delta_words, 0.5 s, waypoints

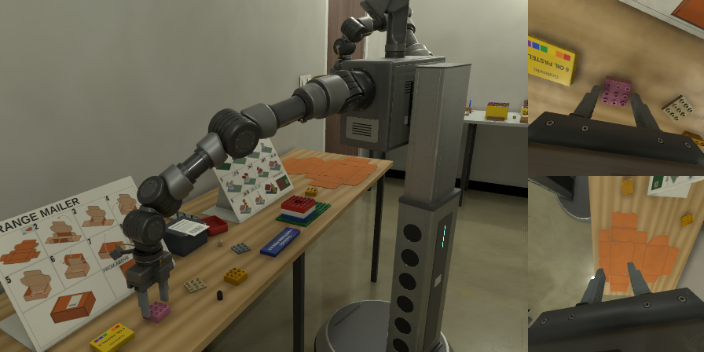R 344 234 1770, 0 100 0, -96 0 28, 40. L -283 599 813, 0 100 0, 44 0 90, 56. Base. Camera 633, -1 32 95, 100 3 0

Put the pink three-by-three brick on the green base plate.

R right 0 L right 1 down 13 near 1 tipaway 0 B500500500
